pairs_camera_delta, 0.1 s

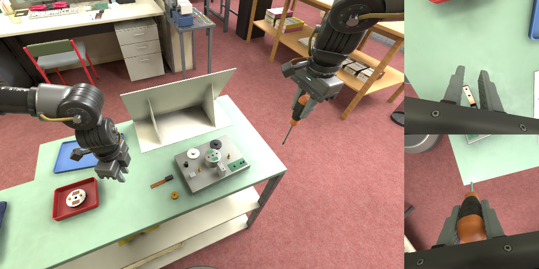R 277 -70 554, 0 65 76, -35 -71 61, 29. L -258 132 640, 0 65 76, 8 -76 65, 22. Base. Camera 653, 0 -66 -76

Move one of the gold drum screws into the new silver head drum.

R: position x=+0 y=+0 z=+0 grip=-29 | L: position x=-57 y=+19 z=-4 rotation rx=-0.5 ry=-6.9 rz=-7.9 | base forward=+0 left=+0 turn_left=+0.0
